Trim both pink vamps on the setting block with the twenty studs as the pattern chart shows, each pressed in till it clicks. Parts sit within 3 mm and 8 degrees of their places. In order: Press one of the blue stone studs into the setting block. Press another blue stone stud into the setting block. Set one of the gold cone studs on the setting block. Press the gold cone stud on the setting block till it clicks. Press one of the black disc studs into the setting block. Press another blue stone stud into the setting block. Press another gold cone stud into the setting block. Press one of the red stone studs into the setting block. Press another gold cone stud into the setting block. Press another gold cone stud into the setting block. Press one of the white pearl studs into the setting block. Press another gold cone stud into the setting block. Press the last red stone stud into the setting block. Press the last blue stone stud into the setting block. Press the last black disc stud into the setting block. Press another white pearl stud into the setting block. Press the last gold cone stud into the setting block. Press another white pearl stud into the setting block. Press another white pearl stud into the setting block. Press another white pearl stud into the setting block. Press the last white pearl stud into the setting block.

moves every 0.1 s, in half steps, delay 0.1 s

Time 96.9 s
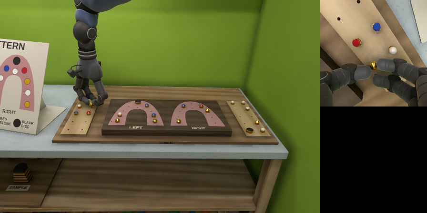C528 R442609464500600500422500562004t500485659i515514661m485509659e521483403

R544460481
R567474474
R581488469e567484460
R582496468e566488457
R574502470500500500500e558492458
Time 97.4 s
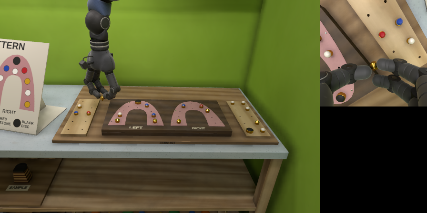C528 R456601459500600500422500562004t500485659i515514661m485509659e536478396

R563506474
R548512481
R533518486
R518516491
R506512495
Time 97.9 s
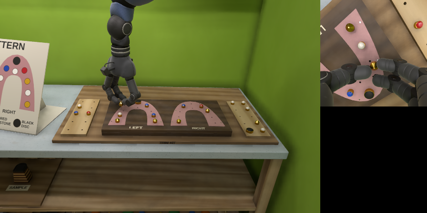C528 R472604453500600500422500562004t500485659i515514661m485509659e547477387

R499506498
hold
hold
hold
R496498497
R498500496
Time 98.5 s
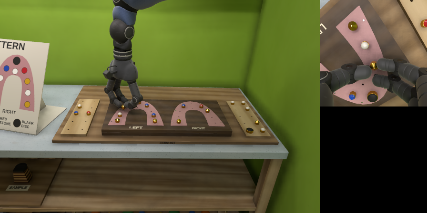C528 R473606452500600500422500562004t500485659i515514661m485509659e548478386

R498502496
R497502499
R497504499
R497504499
R497502499
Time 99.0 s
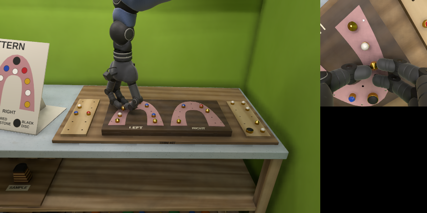C528 R473608452500600500422500562004t500485659i515514661m485509659e548479386

hold
hold
R496500497i500495497m500499500
R497504499t500507497i500491495m500495498
R497508499t500512493i500487492m500492495
R497508499t500514491i500485491m500491494
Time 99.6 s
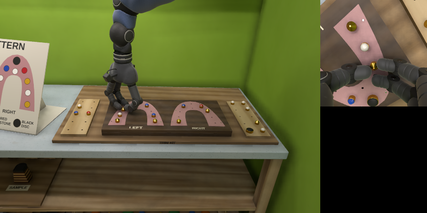C528 R473609452500600500422500562003t500485659i515514661m485506658e547480386

R497510499t500515491m500493496
R497512499t500514492i500484491
R497512499m500498500
Rt500515491i500485493
R496512500
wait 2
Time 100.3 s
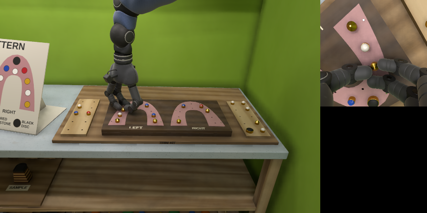C528 R473609452500600500422500562000t500486658i515515660m485500655e547480386

R496508500t500507496i500492497m500499500
R496504500t500499500i500499500m500499500
R496500500t500498500i500501500m500502500
R497494499t500497500i500503500m500503500
R497478499t500496500i500505500m500505500
R492464497t500492500i500509500m500514502e504478505
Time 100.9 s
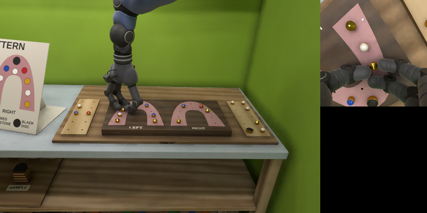C528 R473609452500600500422500562003t500483658i515517660m485501655e547480386

R470466497i500507500m500518503
R445476498i500503500m500516504
R417488498m500511503
R402494499
R401502498m500503501e438516542
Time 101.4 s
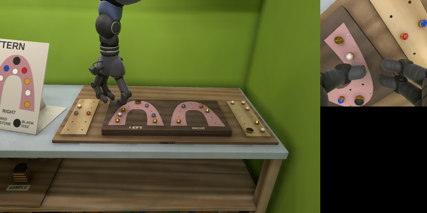C528 R460603452500600500422500562023t500476658i515523660m485520659e543478391

R412506498t500500501e442514537
R434516497m500501501
R456524497
R477522498
R490516498
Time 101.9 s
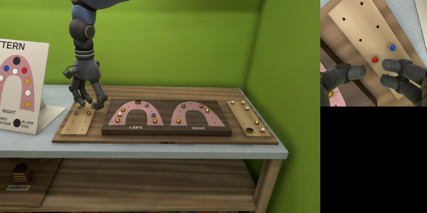C528 R442607452500600500422500562024t500476659i515523660m485523660e529483399

R497508499
hold
R497498499
hold
Rt500505500i500496500m500496500
R499508498i500495500m500495500
R499518498t500505500m500495500
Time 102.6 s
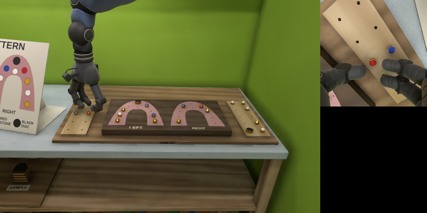C528 R442609452500600500422500562024t500476659i515523660m485523660e528485399

R497520499t500503500i500495500m500495500
R497512499t500503500i500495500m500495500
R497504499t500503500i500495500m500495500
Rt500504500i500495500m500495500
Rt500504500i500495500m500495500
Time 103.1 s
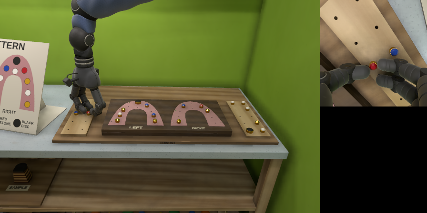C528 R442613451500600500422500562009t500483659i515514660m485514660e527487398

R497498499t500499500i500500501m500495500
Rt500499499i500500499m500495500
Rt500502498i500498498m500500499
Rt500504498i500497498m500500499
Ri500497499
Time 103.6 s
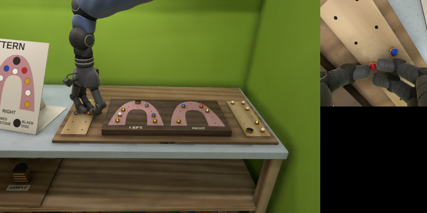C528 R442613451500600500422500562005t500483659i515513660m485508660e527487398

Rt500503499
hold
R497496499
R497480499
R500464500
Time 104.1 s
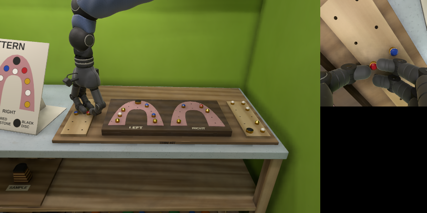C528 R442613451500600500422500562004t500484659i515514661m485509659e527487398

R510452502500498500500
R525450506500494500500e522462500
R551460513500490500500
R575476521499490498500
R588490524497490499500
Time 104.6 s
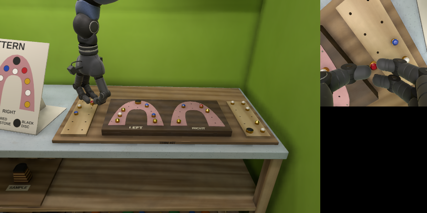C528 R448602453500600501419499559004t500484659i515514661m485509659e533479398

R588496526498490501500
R583500524500490500500
R574504519502490499500
R554510514502492499500e520494486
R538516508500494500500e508498494
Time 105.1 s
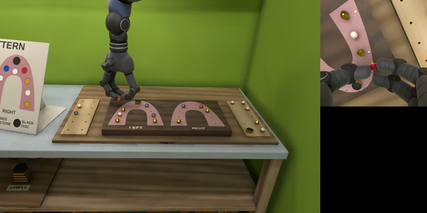C528 R469602459500600500414500552004t500484659i515514661m485509659e544475391

R518516505499496498500
R505512502
R500506500502498499500
hold
hold
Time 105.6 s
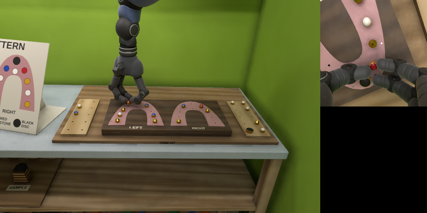C528 R476606461500600500412500548004t500484659i515514661m485509659e545475390

hold
R496500497
R496502497
R497504499
R497506499
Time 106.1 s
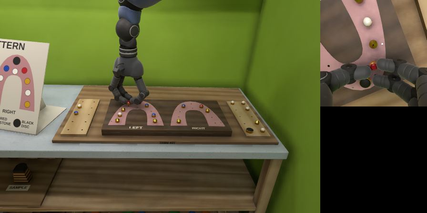C528 R476607461500600500412500548004t500484659i515514661m485509659e545475390

hold
hold
hold
hold
R497502499t500503498i500495497
R497506499t500508496i500491496m500496498
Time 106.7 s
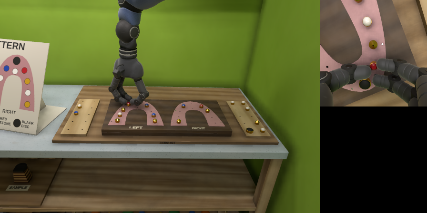C528 R476608461500600500412500548004t500484659i515514661m485509659e545476390

R497508499t500513493i500487493m500492495
R497506499t500515491i500485492m500490494
R497510499m500493496
R497512499t500515491
R497512499i500483492m500499500
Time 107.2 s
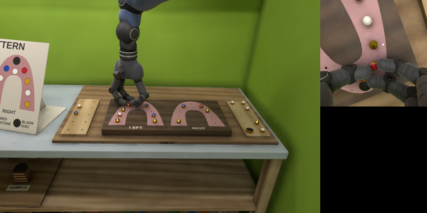C528 R476609461500600500412500547000t500485659i515515661m485500654e544477390

hold
R497512499
Rt500515491i500484493
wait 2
R496508500t500508496i500492497
R496504500t500500501i500499500m500499500
R496500500t500498500i500501500m500502500
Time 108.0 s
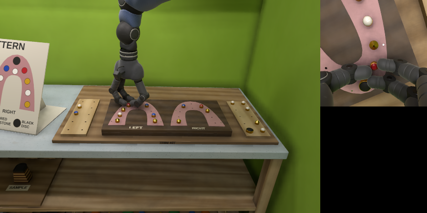C528 R476609461500600500412500547000t500485659i515515660m485500655e544477390

R496494500t500497500i500503500m500503500
R497478499t500496499i500505500m500505500
R494466496t500492500i500508500m500514502
R474466493t500493500m500517504
R452476488i500504500m500516504
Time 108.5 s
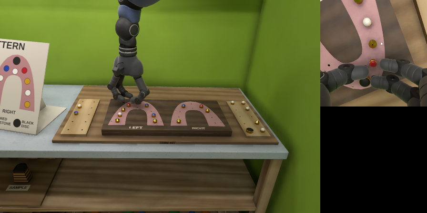C528 R476605461500600500412500548013t500479659i515520660m485508656e545475390

R429486486m500510503e469504524
R413494482m500505502e460508528
R406498481e451512533
R405500480m500502501
R405498480
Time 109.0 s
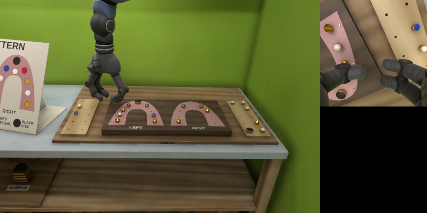C528 R455603457500600500412500548024t500475659i515523661m485521660e537476396

R408498481
R415502482
R425510483
R445520487
R465524493
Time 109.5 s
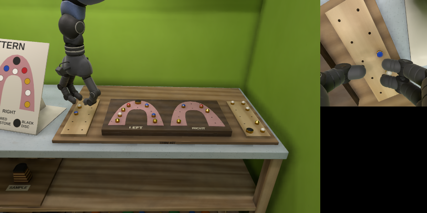C528 R433604452500600500412500548025t500475659i515523661m485523660e523481403

R482520495
R492514497e494506501
R496506497
R497500499
hold
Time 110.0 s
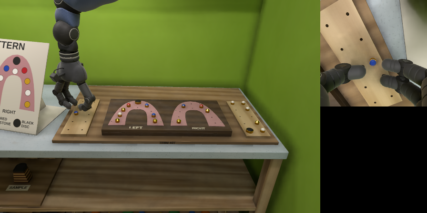C528 R430609451500600500412500548025t500475659i515523661m485523660e519484404

hold
R499510498t500505500i500495500m500496500
R499522498t500506500m500495500
R497522499i500494500
R497512499t500503500i500494500m500495500
R497504499t500503500i500494500m500495500
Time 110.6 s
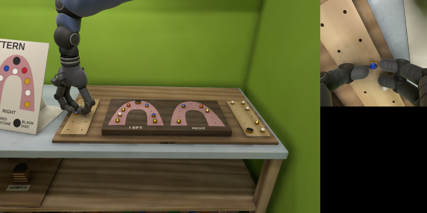C528 R430613451500600500412500548014t500481659i515518661m485518660e519487403

Rt500503500i500494500m500495500
Rt500504500i500494500m500495500
Rt500501500i500498500m500495500
Rt500499499i500499499m500495500
Rt500499499m500495500
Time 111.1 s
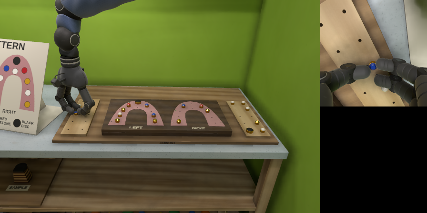C528 R430613451500600500412500548006t500483659i515513662m485511660e519487403

Rt500502498i500497498m500500499
Rt500503499
Rt500504499i500497499
Rm500501500
R497496499t500503499
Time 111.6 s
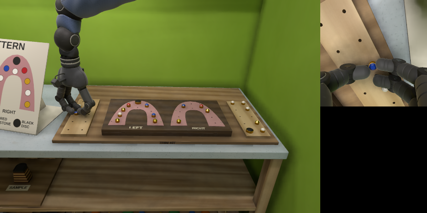C528 R430613451500600500412500548006t500483659i515513661m485510659e519487403

R497480499i500496498
R500464500
R514450497
R533446495e533442504
R566460494e551430495
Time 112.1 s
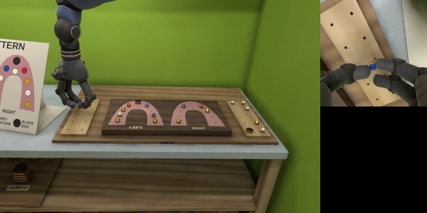C528 R433606451500600501412500548006t500483659i515513661m485510659e521484403

R593478494e568448475
R609492491e579472457
R613496489e578482450
R611496490e575484448
R608498489e570486448
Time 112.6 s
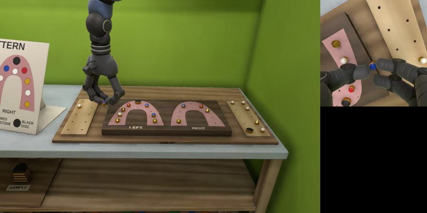C528 R459602449500600500412500548006t500483659i515513661m485510659e539471396

R608498489e566486448
R608498489e564488444
R609496491
R611498490e557500439
R610498488
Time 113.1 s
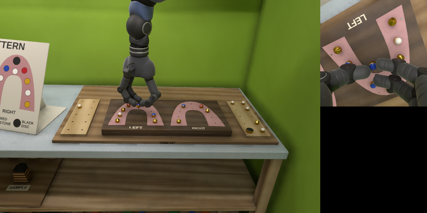C528 R489601447500600500412500547006t500483659i515513661m485510659e557467381

R608498489
R598498492
R586500493
R566508494e519496475
R548516494
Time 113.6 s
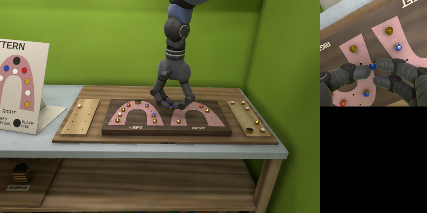C528 R516602445499600500412499548006t500483659i515513661m485510659e570466366

R527518496
R510514497
R500506500
hold
hold
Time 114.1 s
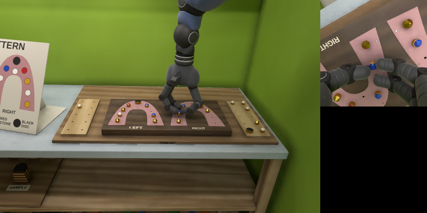C528 R521606444500600500412500548006t500483659i515513661m485510659e571466364

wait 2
R496498497
hold
R497504499
R497506499
R497504499
hold
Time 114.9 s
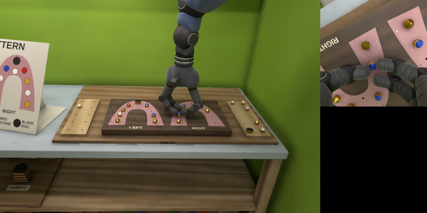C528 R521608444500600500412500548006t500483659i515513661m485510659e571467364

hold
hold
R497500499t500506497i500493496m500497499
R497504499t500510495i500489494m500493497
R497506499t500515491i500485491m500490494
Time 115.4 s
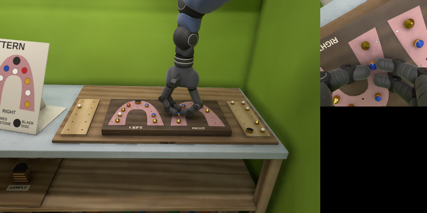C528 R521608444500600500412500548005t500483659i515513661m485510659e571467364

R497506499m500492495
R496508497t500515491i500483490m500494497
R496510497i500482490
R496510497m500499500
hold
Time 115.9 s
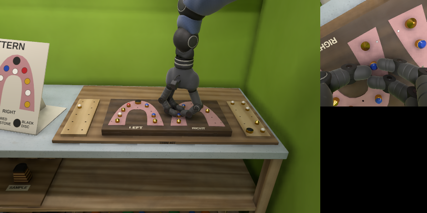C528 R521609444500600500412500548000t500485658i515514661m485500654e571468364

R496510500
hold
Rt500515491i500483492
hold
Rt500512493i500487494
R495506498t500504498i500495498
R495502498t500499500i500501500m500501500
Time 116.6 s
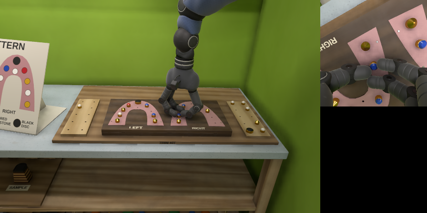C528 R522609444500600500412500548000t500485659i515514661m485500654e570469364

R495498498t500498500i500502500m500502500
R495492498t500496500i500504500m500504500
R497476499t500495500i500505500m500505500
R501464497t500488500i500511500m500519504
R521466492500502500500t500491500m500521505e513478489
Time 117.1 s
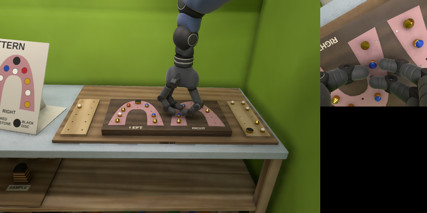C528 R521608445500600500412500548006t500481659i515517661m485503654e571468364

R545476487500506500500m500519505
R570486483500506500500i500503499
R586494476500506500500m500505501
R592498475500508500500e527492455
R594498474500508500500e524490459
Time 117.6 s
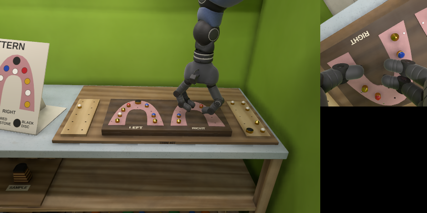C528 R536603441500600500414500551031t500472658i515526660m485525660e577463355

R592496475499508498500m500501500
R591496476499506498500
R593496477500506500500
R592496475500508500500
R584500476502508499500e513498476
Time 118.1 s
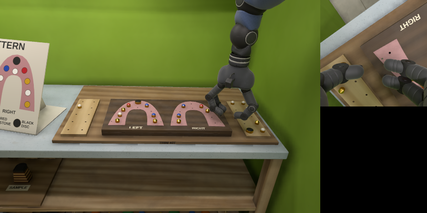C528 R564603434499600500418500558032t500472658i515526660m485526660e584461344

R573506480501506497500
R553516485499506498500
R535522490499506498500
R517522494
R503514496
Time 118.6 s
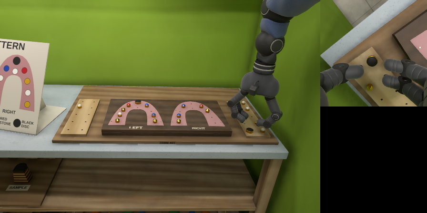C528 R580607430500600500422500562032t500472659i515526660m485526660e586461338

R497504499
hold
R497496499
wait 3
R497496499
hold
R497494499
hold
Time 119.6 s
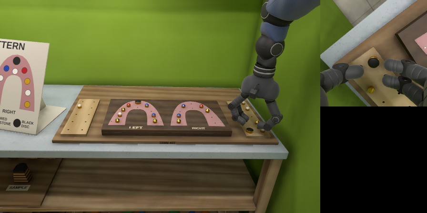C528 R580609430500600500422500562032t500472659i515526660m485526660e586463339

R497496499
hold
R497504499t500505500i500495500m500496500
R497514499
R497520499t500505500m500496500
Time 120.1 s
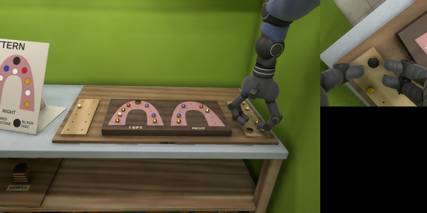C528 R580610430500600500422500562028t500474659i515525660m485525660e586463339

R497516499t500503500i500495500m500496500
R497508499t500502500i500495500m500496500
Rt500502500i500495500m500496500
Rt500503500i500495500m500496500
Rt500504500i500495500m500496500
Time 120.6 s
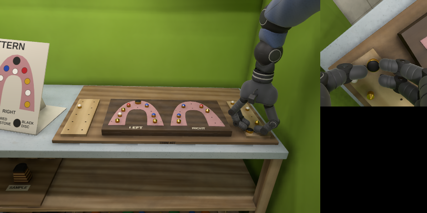C528 R580613430500600500422500562018t500478659i515518660m485519660e585465340

Rt500499500i500500499m500496501
Ri500500499m500496500
Rm500495500
Rm500495500
Rm500495500
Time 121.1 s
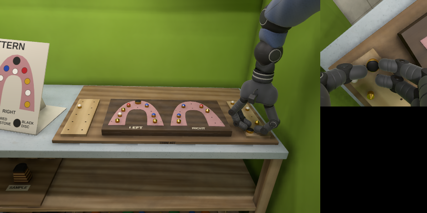C528 R580613430500600500422500562015t500478659i515517660m485513660e585465340

Rm500495500
Rt500503499i500499500m500500499
Rt500504499i500498500m500500499
Rt500507500i500495500m500498500
Rt500502499i500499499m500499500
Rt500502499i500498499m500499500
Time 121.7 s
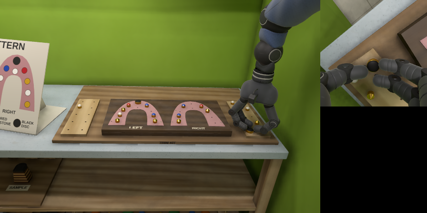C528 R580613430500600500422500562012t500479659i515517660m485509659e585465340

R497490499
R496472497
R490456503500496500500
R481446512500486500500e501472511
R463450529500478500500e492474533
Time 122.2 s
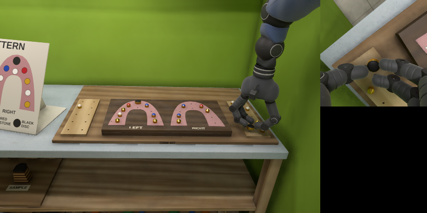C528 R579609430500600500421500561011t500480659i515518661m485508659e586463338

R442466551500474500500e479486553
R426484563500472500500e468500571
R422492567498472501500
R420496568498472501500
R422496567500472500500
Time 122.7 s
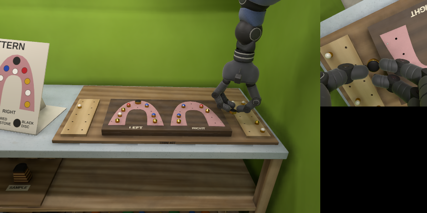C528 R567602442500600500410500543011t500480659i515518661m485508659e580458351

R421496566502472499500t500503499i500496498m500499500
R421494566502472499500e449502577
R424496562502472499500
R431498559500472500500
R442506546500474500500
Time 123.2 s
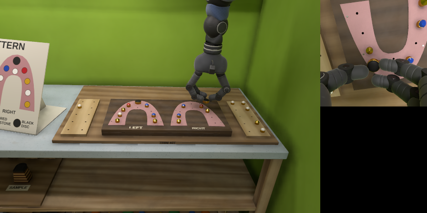C528 R546601460500600500402500518010t500480659i515518660m485507659e568459370

R458512536502478499500
R472516520502484499500
R485514510500492500500
R494508501500496500500
hold
